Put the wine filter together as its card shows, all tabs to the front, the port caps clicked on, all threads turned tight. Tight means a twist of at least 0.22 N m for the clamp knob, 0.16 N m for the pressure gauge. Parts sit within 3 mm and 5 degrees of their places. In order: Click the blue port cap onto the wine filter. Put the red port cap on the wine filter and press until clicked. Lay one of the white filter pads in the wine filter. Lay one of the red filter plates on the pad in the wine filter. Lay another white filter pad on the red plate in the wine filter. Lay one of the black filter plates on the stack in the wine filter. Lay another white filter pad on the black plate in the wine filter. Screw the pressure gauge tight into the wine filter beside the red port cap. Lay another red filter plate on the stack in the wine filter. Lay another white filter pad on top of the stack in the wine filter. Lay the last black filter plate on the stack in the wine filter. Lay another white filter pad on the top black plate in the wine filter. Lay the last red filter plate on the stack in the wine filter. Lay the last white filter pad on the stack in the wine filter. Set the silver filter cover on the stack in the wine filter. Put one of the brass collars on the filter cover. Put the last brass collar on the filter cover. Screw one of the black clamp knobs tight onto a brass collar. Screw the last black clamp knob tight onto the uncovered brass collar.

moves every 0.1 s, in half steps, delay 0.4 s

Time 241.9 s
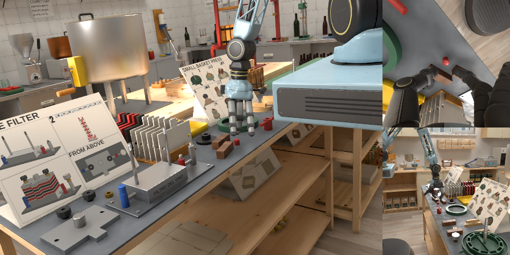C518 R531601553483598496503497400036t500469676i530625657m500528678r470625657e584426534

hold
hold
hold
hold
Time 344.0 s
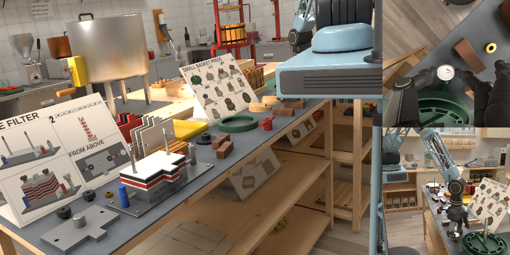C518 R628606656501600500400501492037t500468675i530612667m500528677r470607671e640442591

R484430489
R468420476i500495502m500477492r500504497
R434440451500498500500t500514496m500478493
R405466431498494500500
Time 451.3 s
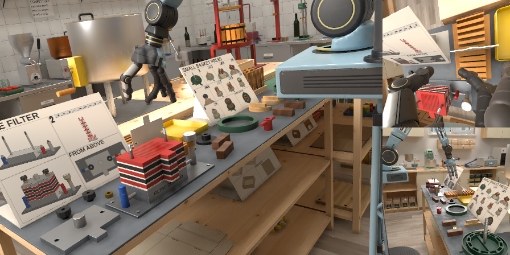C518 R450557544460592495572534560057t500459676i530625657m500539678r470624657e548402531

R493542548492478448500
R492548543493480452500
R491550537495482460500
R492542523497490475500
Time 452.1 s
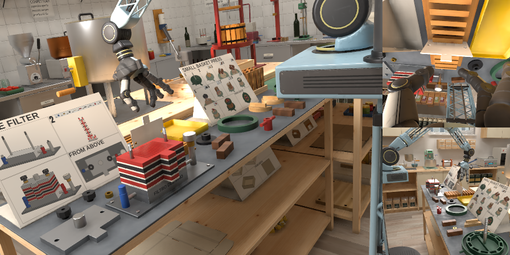C518 R449570563522595477566503575057t500459676i530625657m500539678r470624657e517431542

hold
R502500500
hold
R500500500
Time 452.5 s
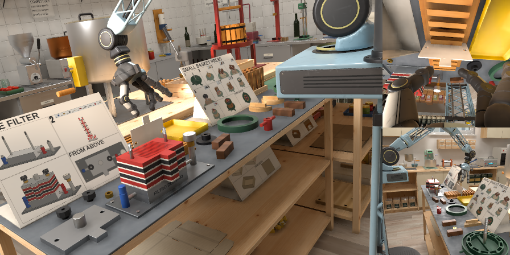C518 R448573564526594477565501576057t500459676i530625657m500539678r470624657e513437543

hold
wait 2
R500518498t500503500m500497500
R499534496502498500500t500506500m500494500
R498540498t500509500m500490500
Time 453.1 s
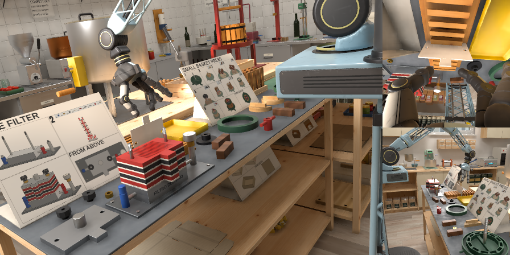C518 R448574564526594477565501576057t500459676i530625657m500539678r470624657e513437543

R498530498502500500500t500511500m500489500
R502516500t500512500m500488500
Rt500512500m500488500
Rt500503499i500500501m500495498
Rt500509497i500495504m500486495r500496504
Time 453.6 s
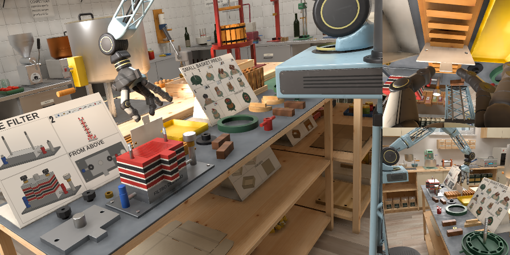C518 R448579564527594478564500577048t500463676i530625657m500534678r470624657e511439543

Rt500516493i500493506m500473488r500493506
Rt500521491i500490508m500468485r500493506
Rt500521492i500493505r500492506
Rt500521492i500496503m500468485r500492506
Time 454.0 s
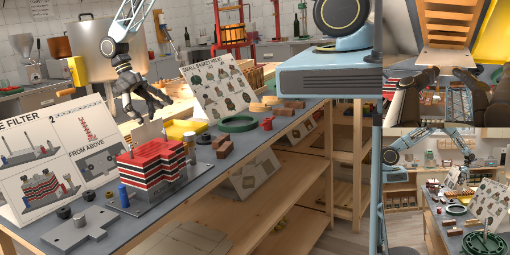C518 R448581564526594478564500577028t500473676i530625657m500524679r470624657e510440543

Ri500498501r500492506
Rr500492505
Ri500501499r500492505
Rr500492505
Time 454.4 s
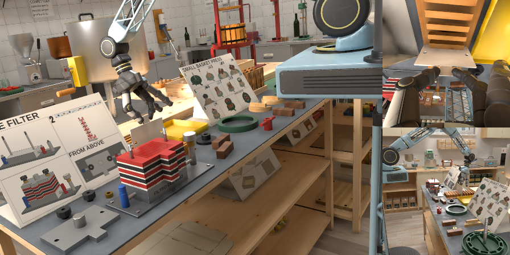C518 R448581564526594478564500577025t500474675i530611668m500523677r470617663e510440543

Ri500504497r500492504
hold
hold
R500480500r500495502
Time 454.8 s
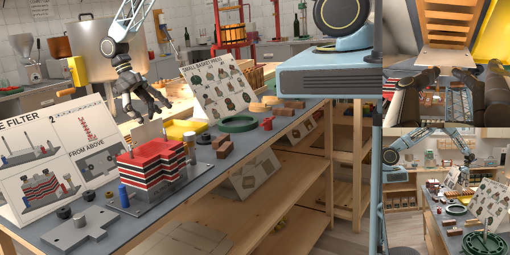C518 R448581564526594478564500577025t500474675i530604673m500523677r470607670e510440543

R500454500
R500424500
R500406498
R498386500
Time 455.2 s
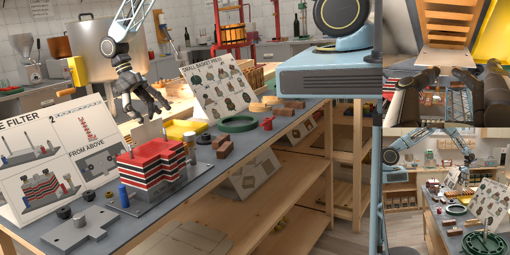C518 R448581564526594478564500577025t500474675i530602674m500523677r470599674e510440543

R499376496500500502500
R494384477499504514500
R489408451499508526500
R485452430501514539500
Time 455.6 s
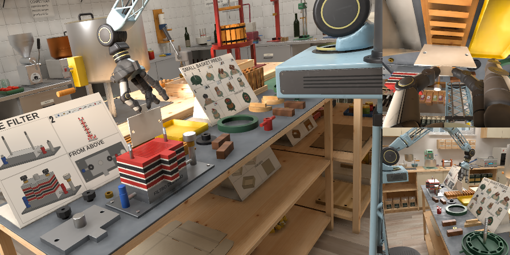C518 R448568564526594478564500577025t500474675i530602674m500523677r470595676e514433540

R481494417502516545500
R482518411503518547500
R486520412505520548500
R490518413506520546500
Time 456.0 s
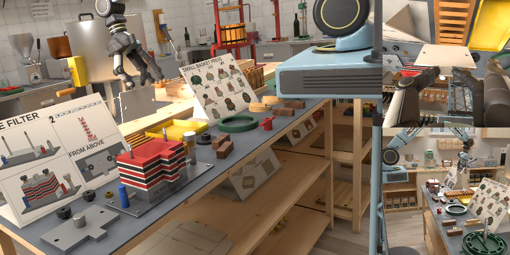C518 R446545559516596478566506575025t500474675i530602674m500523677r470595676e526418534

R492518415508520542500
R497516418511520539500
R503512417511522537500
R508506416514520535500
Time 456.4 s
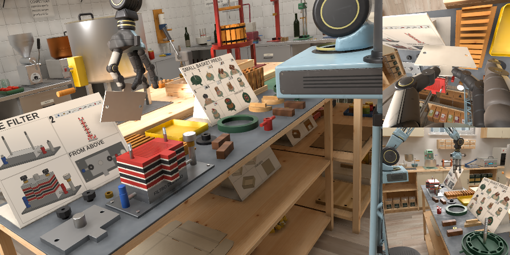C518 R442546542482597481569526567025t500474675i530602674m500523677r470595676e539406527

R514506417516520534500
R520506418519518530500
R528508418521518526500e486496446
R531506420524516523500e475502440
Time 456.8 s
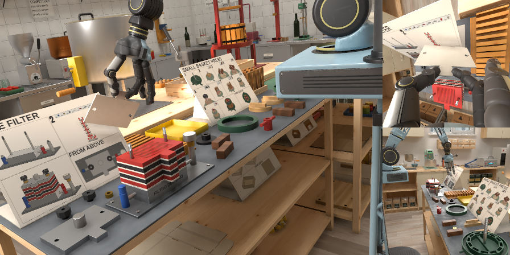C518 R440548525455589492569541560025t500474675i530602674m500523677r470595676e547399521

R536508427525514519500e468508441
R541508434528512515500e461512440
R543510437528512513500e455518435
R544512437531510510500e448526429
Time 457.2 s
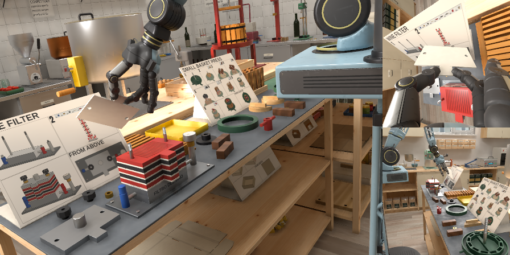C518 R443549509437577510567548557025t500474675i530602674m500523677r470595676e547398514

R550516440533508506500
R554516443538506505500
R555520445540504505500
R555532445542502504500
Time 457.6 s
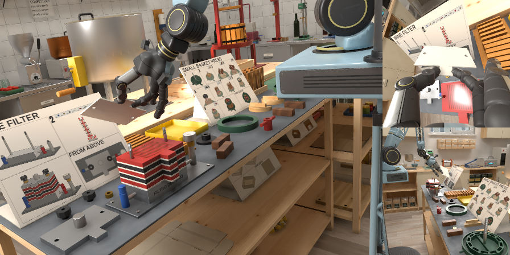C518 R450550497431567526566546559025t500474675i530602674m500523677r470595676e540399501

R552544449544500502500
R552552453547498501500
R549554456545498498500
R544556462541496498500
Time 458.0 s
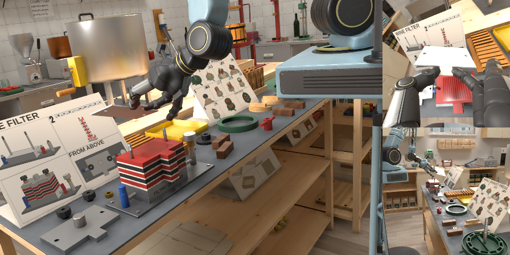C518 R460552485429555544567534566025t500474675i530602674m500523677r470595676e529407486

R525548474529498499500
R509538485514500501500
R501520494
R500508498500500500500
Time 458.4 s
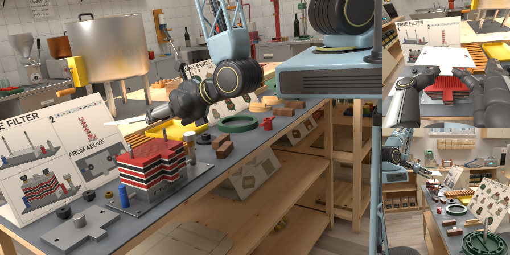C518 R472561474428536559566510574025t500474675i530602674m500523677r470595676e513425464

hold
hold
hold
R500510502
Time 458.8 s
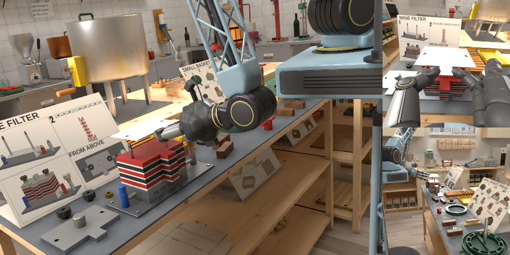C518 R475569471428528563566500575025t500474675i530602674m500523677r470595676e506438452

R500522502500502500500
R500526500
R500524498
R502526500
R500528500
